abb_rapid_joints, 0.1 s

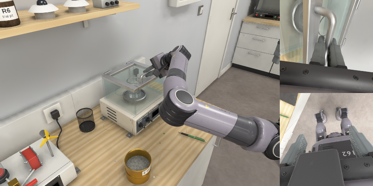R joints 145 -2 -102 64 145 -103 67, 340 27 395, 0 0 -100, 0 -100 0, 94. L joints -15 110 26 101 64 -74 -22, 487 566 286, 55 55 -63, 45 44 78, 12. Torso joints 349. Camera -318 659 708, 83 -6 -55, -7 -100 -1
T_ROB_R: MoveAbsJ [145.4,-1.7,-101.6,64.4,145.4,-103.3,67.1], vmax, fine, tool0;
T_ROB_R: g_MoveTo 94.0;
T_ROB_L: MoveAbsJ [-15.1,109.8,26.0,101.0,63.9,-73.8,-21.7], vmax, fine, tool0;
T_ROB_L: g_MoveTo 11.8;
Set_torso [349.3];

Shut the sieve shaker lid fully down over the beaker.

T_ROB_R: MoveAbsJ [145.3,-1.9,-101.6,64.2,145.5,-103.4,67.1], vmax, fine, tool0;
T_ROB_L: MoveAbsJ [-15.1,109.2,25.8,101.1,63.6,-73.5,-21.2], vmax, fine, tool0;
T_ROB_L: g_MoveTo 8.0;
